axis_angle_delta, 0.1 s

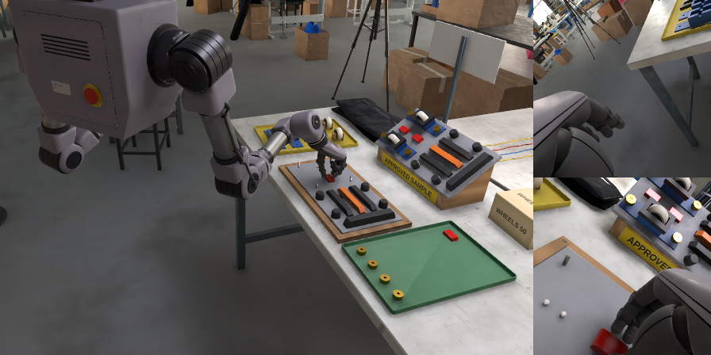R 548 -351 46, 0 1 -100, 75 -67 0, 20, tips 15 30 124, 22 65 126, 5 63 125, -11 40 65, -27 37 59. L 440 300 131, 0 0 -100, -100 0 0, 96, tips 15 12 123, 26 -105 124, 5 -106 125, -16 -106 122, -40 -102 103. Base. Camera -691 -736 773, 77 38 -50, 45 -89 2

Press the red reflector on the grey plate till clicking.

right position: -0.2 -0.8 1.7; rotation: -0.69 0.73 -0.02 0.1; gripper: 2.9; thumb: 0.0 -0.4 0.0; index: 0.0 0.5 -0.1; middle: 0.0 0.5 0.0; ring: 0.0 0.0 0.0; little: 0.0 0.0 0.1
left position: 0.0 0.0 0.0; thumb: 0.0 0.0 0.0; index: 0.0 0.0 0.0; middle: 0.0 0.0 0.0
base: 0.0 0.0 0.0
